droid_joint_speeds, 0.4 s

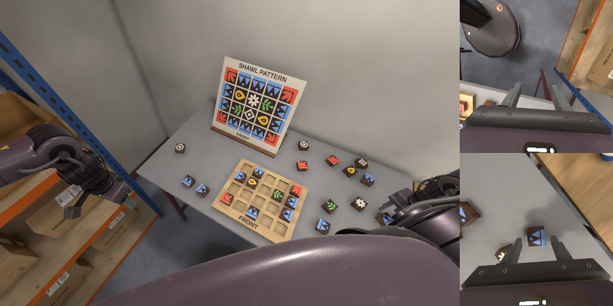R joints -12 109 -67 93 -10 16 1, 156 -627 847, 0 0 -100, -100 -7 0, 60. L joints 88 54 -105 107 -75 -6 106, 434 242 943, 0 0 -100, 59 81 0, 60. Torso joints 816. Base. Camera 124 -22 1517, 56 -17 -81, -28 -96 0

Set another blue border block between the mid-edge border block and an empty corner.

[-0.03, -0.16, 0.07, -0.12, -0.07, -0.04, -0.05, 0.74, 0.00, 0.00, 0.00, 0.00, 0.00, 0.00, 0.00, 0.46, 0.000, 0.000, 0.000, 0.000]
